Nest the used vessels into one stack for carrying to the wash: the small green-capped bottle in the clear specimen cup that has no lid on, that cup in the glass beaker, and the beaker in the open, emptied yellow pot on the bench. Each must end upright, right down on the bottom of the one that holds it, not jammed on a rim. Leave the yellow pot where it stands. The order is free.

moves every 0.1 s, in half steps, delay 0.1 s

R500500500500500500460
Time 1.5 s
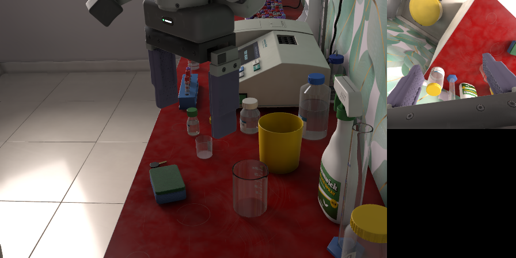C529 R495563362500600500438500578094e419467365

R499504511500500500460
R498510530500500500460
R497522561502498499500
R498534591503496498460
R497544612
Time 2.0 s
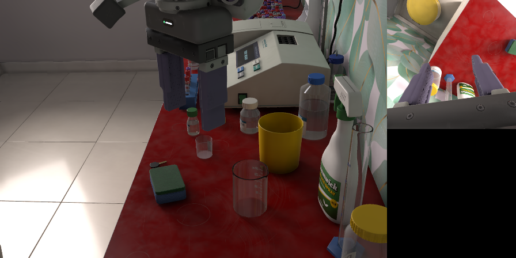C529 R495567370501600501437500578044e420467367

R496548623505496496500
R497550628505494496500
R495550629505494496500
R497548628505494496500
R497548628506494495500
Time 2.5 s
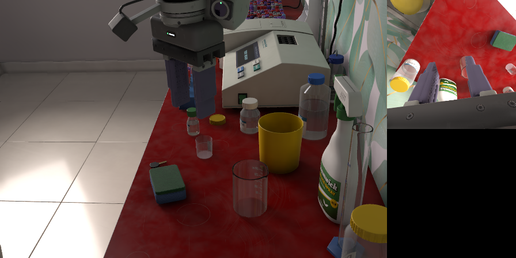C529 R494576395502600503434499575044e425470374

R497548628508492494500
R497550628508492494500
R495550629508492494500
R495550629506492495500
R497548628508492494500
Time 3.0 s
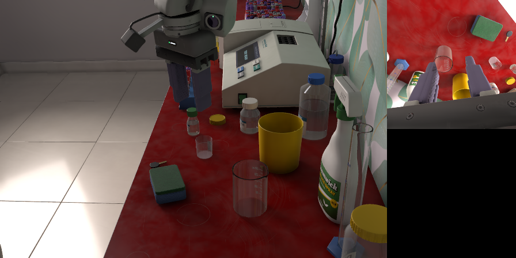C529 R493588425506599508430498571044e432477388

R497548628508492494500
R497548628508492494500
R497548628507492492500
R498550629507492492500
R498550629507492492500
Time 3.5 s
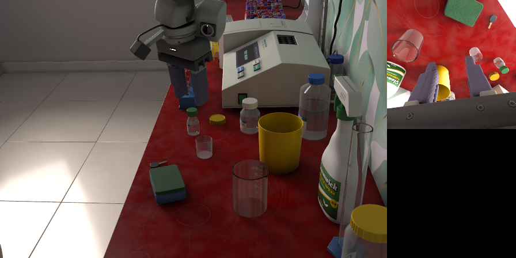C529 R493599453510599513426498567044e436488403

R498548629508492494500
R498548626506492495500
R498548626506494495500
R498550626505494493500
R498550629505494493500
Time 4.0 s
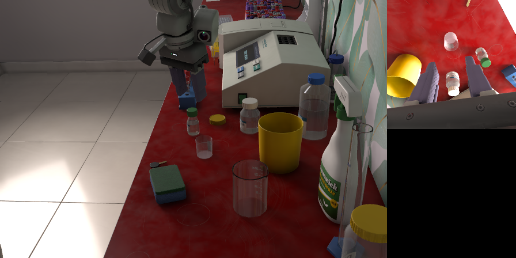C529 R492609478512598517422498563044e438500416

R498552629505494493500
R498556624505494493500
R499562615505496493500
R500562594506496495500
R501558566505496496500
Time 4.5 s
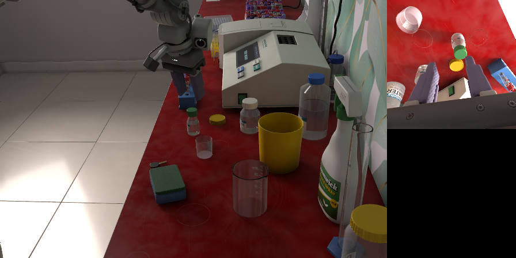C529 R491621505514597520420500560044e437523432

R501542537505496496500
hold
hold
hold
hold
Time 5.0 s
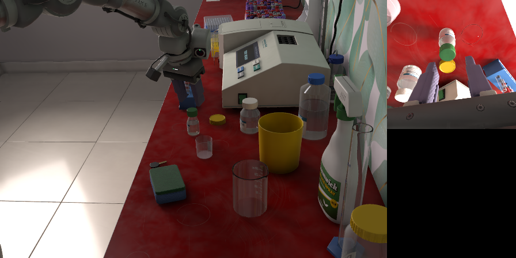C529 R491628512516596522419500558044e437536436

hold
hold
R502498499
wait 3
R499508493
R497516487500502500500
R497526487
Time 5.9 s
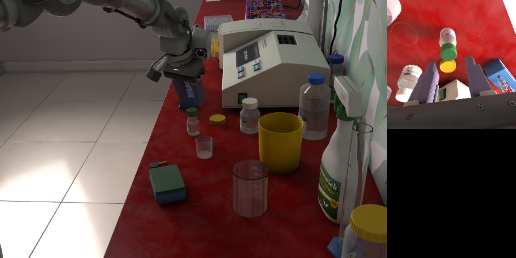C529 R491629511516596522419500559044e437536436

R497530490
R499530496
R499528498
R500516500
hold
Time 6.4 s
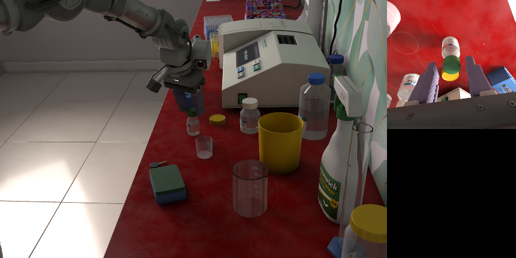C529 R491635509516596522419500559044e437539436

hold
R499500498500500500460
R500500500500500500460
R500500500500500500460
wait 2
R499498498500500500474
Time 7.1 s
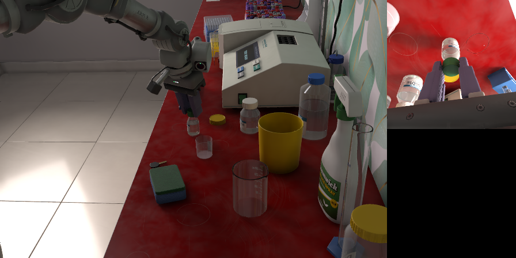C529 R491636510516596522419500559026e438539436

hold
hold
hold
hold
hold
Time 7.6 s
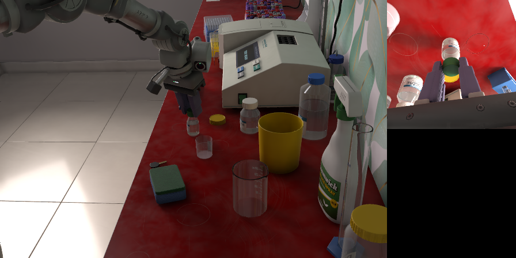C529 R491635509516596522419500559026e437539436

hold
R500482500
R501464494500502500500
R506440472500506500500
R512426447500508500500
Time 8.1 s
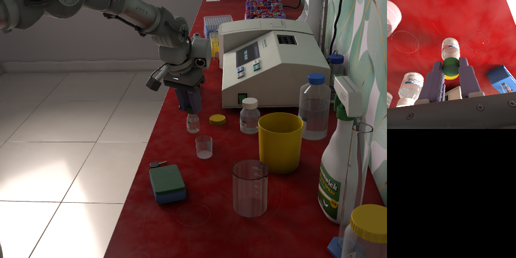C529 R491631508516596522420500560026e437534435

R518424420500510500500
R521432404498510501500
R522448393498512501500
R521464394498512501500
R517490415498512501500
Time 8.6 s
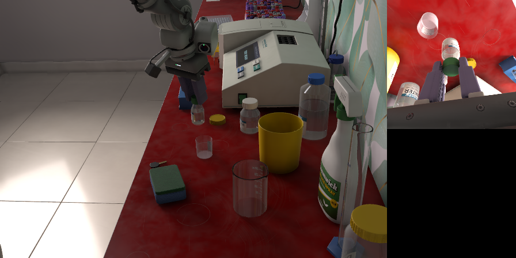C529 R495618491518596521424500566026e439516427

R511510443
R506516472
R503510488500502500500
R500502497
hold
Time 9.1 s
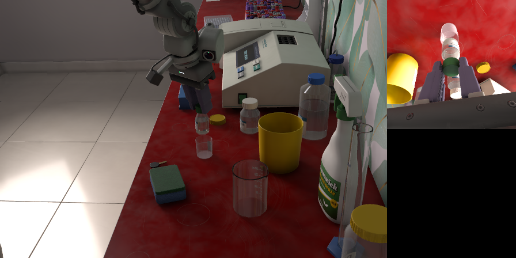C529 R497619481519596520428500569026e440510422

hold
hold
R500508500
R502518499
R502524499
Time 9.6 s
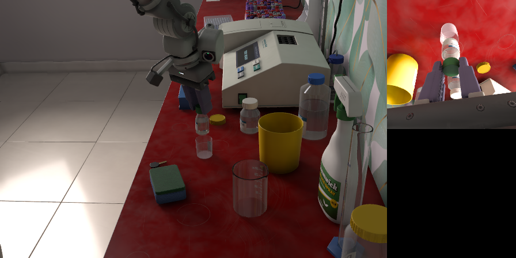C529 R497620482519596520428500569026e440510422

R502526499
R500526500
R500526500
R500532500
R499540498
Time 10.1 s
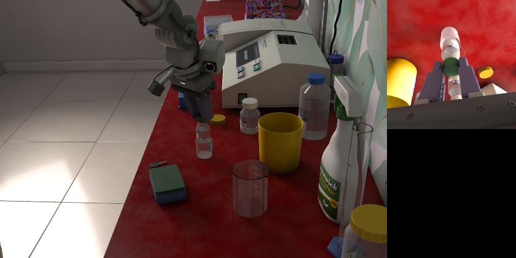C529 R497627482519596520428500569026e442515424

R499542498
R497538500
R497542500
R497550500
R497552500
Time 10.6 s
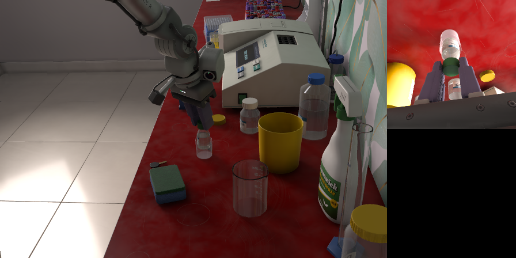C529 R497634481519596520428500569026e443520425

hold
R499514498
hold
hold
R500496500
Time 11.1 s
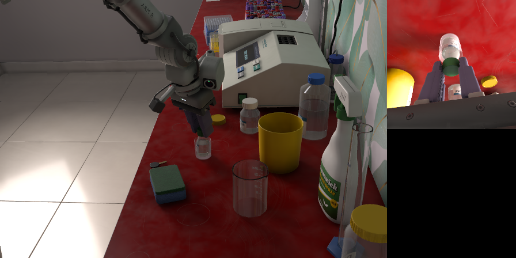C529 R497635481519596521428500569026e443520425

R500476497498502501500
R506444485498506501500
R514414469498512501500
R524406443498516501500
R534414424498518501500
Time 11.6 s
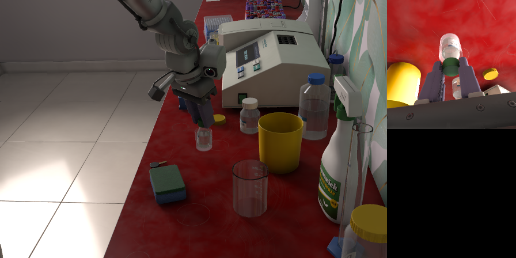C529 R499623477520596519432500573026e442511422

R539426408500518500500
R545438398500518500500
R546448394500518500500
R547454392498518501500
R548456390498518501500
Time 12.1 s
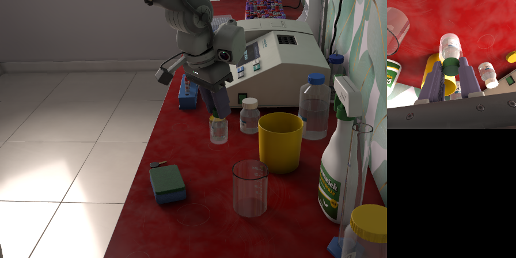C529 R509610456522596516442500582026e443499409

R548460390500516500500
R547468392500516500500
R543478397499516498500
R535496419499516498500
R523510446499512498500
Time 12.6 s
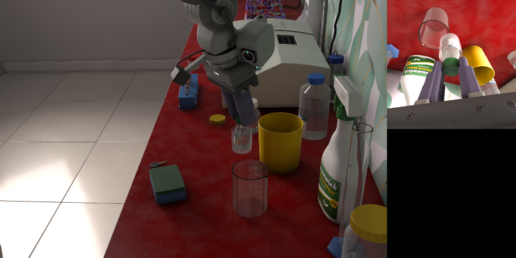C529 R518604433524596513453500588026e446493397

R512514473500508500500
hold
hold
R500500500
R500500500
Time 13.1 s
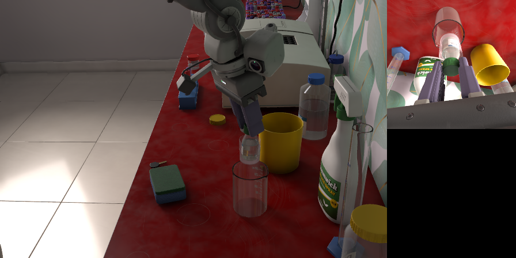C529 R520606430525596512456500590026e447494396

hold
hold
R499514498
R498532497
R498558494
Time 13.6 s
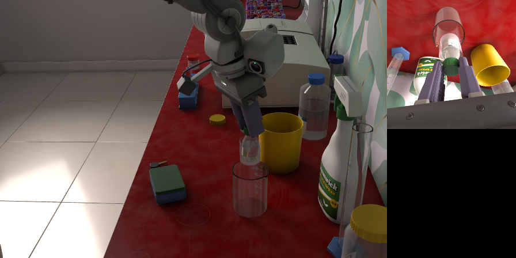C529 R520608430524596512456500590026e448495396

R499572496
R499580498
R500576500
R500564500
R499554498
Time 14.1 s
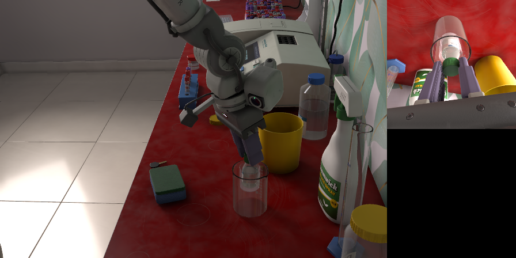C529 R520624429524596512456500590026e454505399

R499544498
R497540500
R500532500
R499526498
R500514500
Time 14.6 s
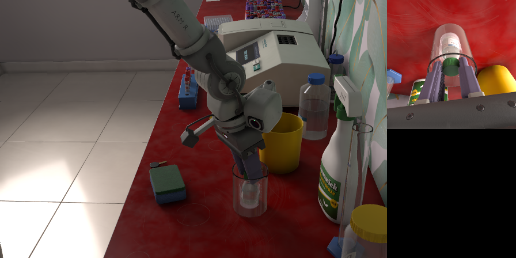C529 R520633429524596512456500590026e457511400

R500506500
hold
hold
hold
R500500500500500500510
